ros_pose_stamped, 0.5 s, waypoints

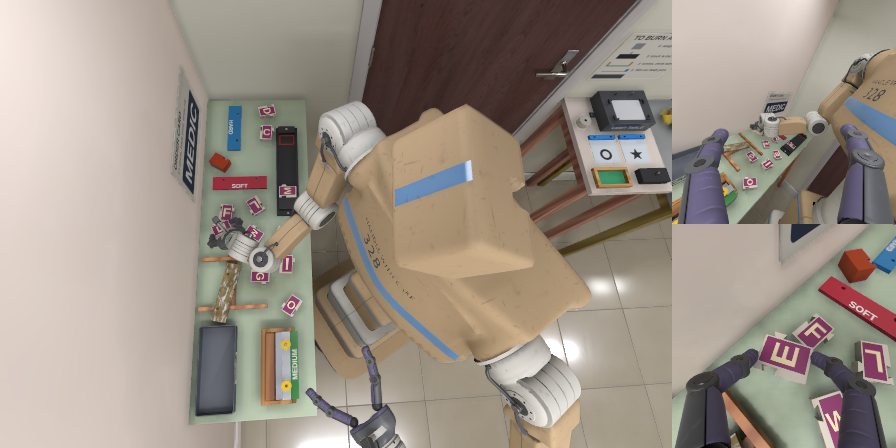R 343 -446 60, 12 -64 -76, -98 -18 -1, 58, tips 0 -37 146, 0 37 146. L 279 100 437, 3 -100 -7, -91 -6 42, 126, tips 0 75 146, 0 -74 147. Base. Camera 307 32 1258, -23 -23 -95, -83 55 7
right_pose: {position: {x: 0.3425, y: -0.4462, z: 0.0600}, orientation: {x: 0.720, y: -0.602, z: 0.268, w: 0.219}}
right_gripper: {position: 0.0577}
right_thumb: {thumb_x: 0.0000, thumb_y: -0.0369, thumb_z: 0.1458}
right_index: {index_x: 0.0000, index_y: 0.0374, index_z: 0.1464}
left_pose: {position: {x: 0.2794, y: 0.1001, z: 0.4365}, orientation: {x: 0.622, y: -0.384, z: 0.377, w: 0.569}}
left_gripper: {position: 0.1261}
left_thumb: {thumb_x: 0.0000, thumb_y: 0.0746, thumb_z: 0.1460}
left_index: {index_x: 0.0000, index_y: -0.0741, index_z: 0.1465}
base: {forward: 0.0000, left: 0.0000, turn_left: 0.000}

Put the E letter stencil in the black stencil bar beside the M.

right_pose: {position: {x: 0.1494, y: -0.4872, z: 0.0741}, orientation: {x: 0.623, y: -0.699, z: 0.232, w: 0.264}}
right_gripper: {position: 0.0427}
right_thumb: {thumb_x: 0.0000, thumb_y: -0.0231, thumb_z: 0.1436}
right_index: {index_x: 0.0000, index_y: 0.0158, index_z: 0.1423}
left_pose: {position: {x: 0.2793, y: 0.1003, z: 0.4365}, orientation: {x: 0.622, y: -0.383, z: 0.377, w: 0.569}}
base: {forward: 0.0003, left: 0.0001, turn_left: 0.000}
